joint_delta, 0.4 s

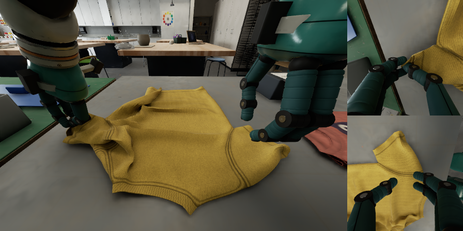R joints 89 60 -69 135 86 -89 -87, 333 -127 89, 0 0 -100, -100 -1 0, 30, tips 0 -24 146, 12 24 147, -12 23 146. L joints 112 58 -111 126 -106 81 -18, 403 232 37, 16 39 -90, -35 -84 -43, 0, tips 0 3 145, 12 -5 148, -12 -1 145. Torso joints 442. Base. Head 0 35. Camera 193 0 198, 82 0 -57, 0 -100 0

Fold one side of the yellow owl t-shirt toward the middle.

R513451474495482503555501t500500500i500500500 L499499499500497499501500t500473482i500525486m500517490 B500500500
